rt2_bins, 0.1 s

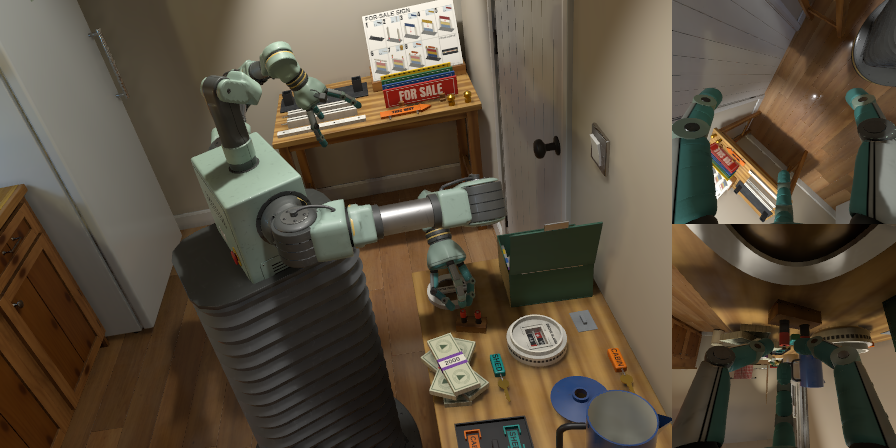R 356 -266 890, -20 -71 -68, 74 -56 37, 28, tips 0 -22 146, 19 10 146, -19 11 146. L 362 300 1164, 43 -8 -90, -75 -59 -30, 142, tips 0 82 147, 71 -41 147, -71 -41 147. Base. Camera -194 -1194 1940, 25 78 -58, 88 -44 -21

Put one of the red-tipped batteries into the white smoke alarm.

0 127 125 125 128 128 128 205 128 128 128 128 128 128 128 128 128 128 128 128 128 128 128 0 128 128 128 128 128 128 128 128 128 128 128 128
